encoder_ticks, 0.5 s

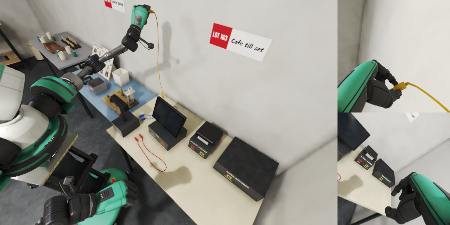R joints 65 59 -48 117 68 -57 3, 519 -135 365, 39 7 -92, 62 71 32, 15, tips 15 25 124, 15 68 125, 6 44 75, -10 40 66, -22 39 60. L joints 64 87 -31 102 -28 -74 41, 381 656 735, 0 100 3, -30 3 -95, 1, tips 18 -35 124, 18 -57 125, 7 -45 63, -10 -43 56, -22 -42 51. Torso joints 352. Base. Camera 665 -247 963, -11 67 -74, 98 19 2
2783,2716,1498,3384,2823,1397,2085,15,15,25,124,15,68,125,6,44,75,-10,40,66,-22,39,60,2782,3039,1694,3209,1733,1204,2515,1,18,-35,124,18,-57,125,7,-45,63,-10,-43,56,-22,-42,51,352,0,0,2048

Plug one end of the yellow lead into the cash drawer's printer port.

2777,2717,1495,3383,2820,1403,2084,15,15,26,125,14,68,125,6,44,75,-10,41,66,-21,38,60,2808,3011,1709,3193,1705,1253,2484,0,21,-58,114,20,-34,114,6,-44,63,-11,-42,56,-21,-41,52,356,0,0,2048
